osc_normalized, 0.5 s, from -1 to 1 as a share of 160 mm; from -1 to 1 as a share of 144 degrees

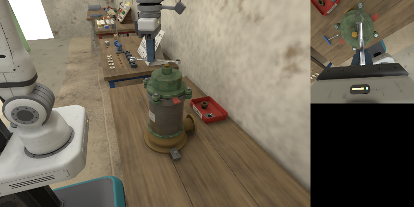R 456 12 389, 0 1 -100, -44 -90 -1, 13. Base. Camera 328 -515 582, 21 79 -58, 96 -26 -2

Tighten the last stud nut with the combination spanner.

[0.210, 0.346, 0.051, 0.001, -0.002, 0.341, 1.00, 0.000, 0.000, 0.000]
